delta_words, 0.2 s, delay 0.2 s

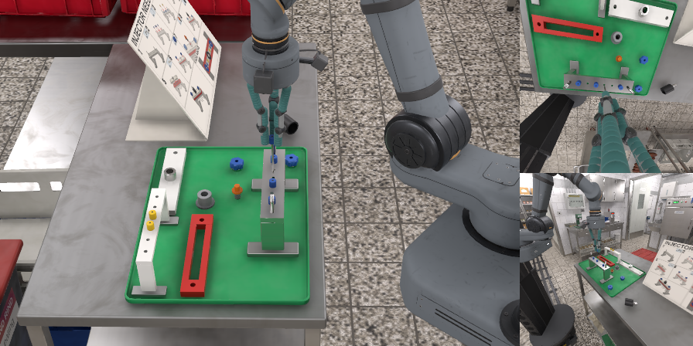R -2 887 1189, 0 100 1, -74 -1 67, 13. Camera 1090, -2 63 77, 100 3 0

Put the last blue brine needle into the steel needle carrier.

R down 33 tipaway 0 close 4
